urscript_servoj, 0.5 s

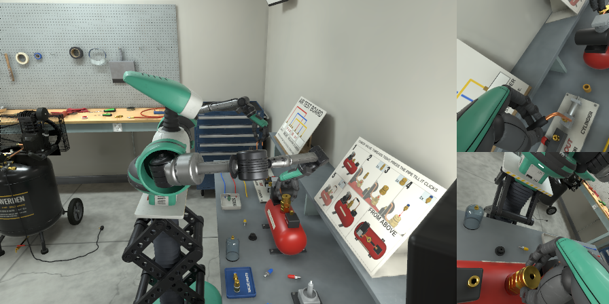R joints 106 21 -112 62 -38 96 65, 485 -89 206, -1 -1 -100, -87 49 0, 31, tips 15 23 124, 24 68 126, 6 69 125, -10 40 65, -22 39 59. L joints 85 91 -64 113 101 -68 -7, 443 351 302, 1 0 -100, -87 50 -1, 8, tips 16 -35 123, 24 -58 125, 6 -58 125, -10 -43 56, -22 -42 51. Torso joints 299. Base. Camera 184 -1119 818, 6 93 -37, 100 -6 0
servoj([1.8528, 0.3651, -1.9583, 1.0807, -0.6598, 1.6796, 1.1411]) # right
rq_move(173) # right
set_thumb([0.015, 0.023, 0.124]) # right
set_index([0.024, 0.068, 0.126]) # right
set_middle([0.006, 0.069, 0.125]) # right
set_ring([-0.010, 0.040, 0.065]) # right
set_little([-0.022, 0.039, 0.059]) # right
servoj([1.4796, 1.5804, -1.1231, 1.9710, 1.7574, -1.1847, -0.1254]) # left
rq_move(233) # left
set_thumb([0.016, -0.035, 0.123]) # left
set_index([0.024, -0.058, 0.125]) # left
set_middle([0.006, -0.058, 0.125]) # left
set_ring([-0.010, -0.043, 0.056]) # left
set_little([-0.022, -0.042, 0.051]) # left
set_torso([0.299])
set_base([0.000, 0.000, 0.0000])

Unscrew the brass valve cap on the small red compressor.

servoj([1.8372, 0.1568, -1.9606, 0.9491, -0.9145, 1.9902, 0.4803]) # right
rq_move(218) # right
set_thumb([0.016, 0.042, 0.119]) # right
set_index([0.023, 0.056, 0.123]) # right
set_middle([0.005, 0.060, 0.122]) # right
set_ring([-0.010, 0.040, 0.059]) # right
set_little([-0.021, 0.040, 0.054]) # right
servoj([1.4803, 1.5800, -1.1224, 1.9727, 1.7563, -1.1856, -0.1232]) # left
rq_move(255) # left
set_thumb([0.017, -0.047, 0.120]) # left
set_index([0.023, -0.051, 0.123]) # left
set_middle([0.005, -0.052, 0.123]) # left
